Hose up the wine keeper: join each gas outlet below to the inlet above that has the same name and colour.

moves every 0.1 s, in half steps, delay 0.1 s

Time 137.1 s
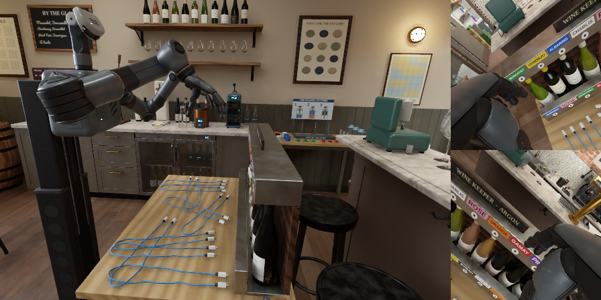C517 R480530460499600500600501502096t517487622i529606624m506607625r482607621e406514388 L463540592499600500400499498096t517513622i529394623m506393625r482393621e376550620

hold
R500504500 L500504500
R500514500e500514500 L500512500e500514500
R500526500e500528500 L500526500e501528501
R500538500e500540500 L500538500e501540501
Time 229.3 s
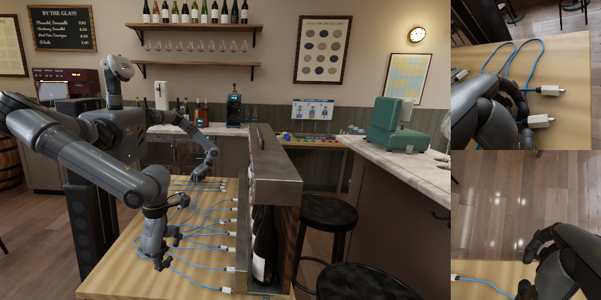C517 R463616386538580546454560435011t517527607i526566609m506543575r487541567e377523387 L455661609494597523582491557007t518471608i525437609m506457575r487460567e418560631

Lt500497500i500505500
Lt500497500i500505500
Li500501500
Lt500497500
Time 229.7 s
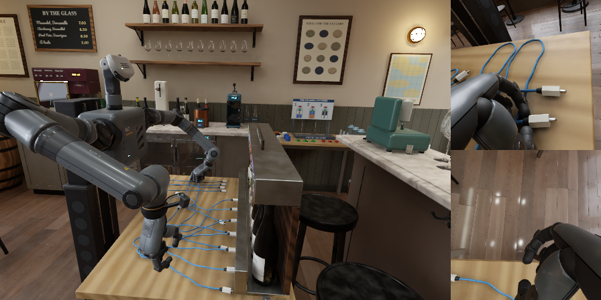C517 R463616386538580546454560435011t517527607i526566609m506543575r487541567e377523387 L455661609494597523582492556004t518468608i525439609m506457575r487460567e418560631

Lt500497500
Lt500496500
Li500501500
Lt500496500
L503506503
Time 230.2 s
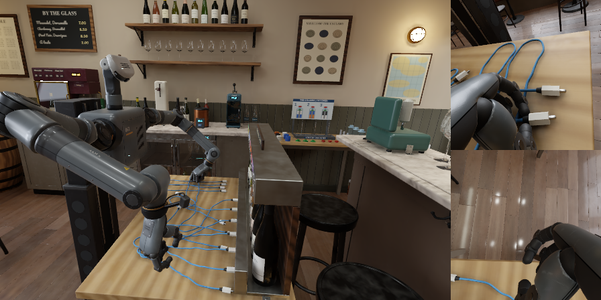C517 R463616386538580546454560435011t517527607i526566609m506543575r487541567e377523387 L455661609494597523582492556000t518464608i525439609m506457575r487460567e418560631

L503504503t500497500
L503502503t500497500
Lt500497500i500501500
Lt500496499
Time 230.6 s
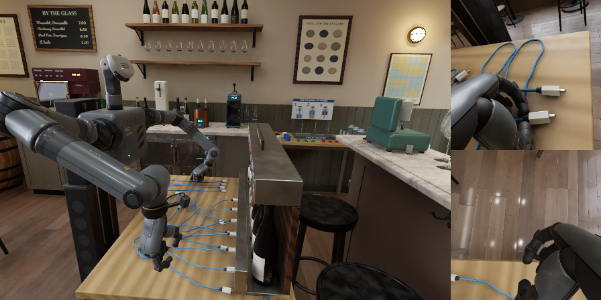C517 R463616386538580546454560435011t517527607i526566609m506543575r487541567e377523387 L455661609494597523582492556000t518461608i525438610m506457575r487460567e418560631

Lt500496499
Lt500498498i499505498r500500499
Lt501494495i499510495m500500497r500500497
Lt502489493i499514493
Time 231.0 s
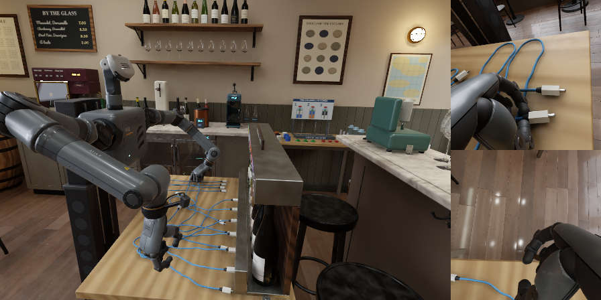C517 R463616386538580546454560435011t517527607i526566609m506543575r487541567e377523387 L455661609494597523582492556000t517459607i525438609m506457574r487460566e418560631

L501492501i499513493m500500497r500500497
L501476499m500500497r500500497
L498458483500504497500m500500497r500500497
L490446463500512494500m500500497r500500497
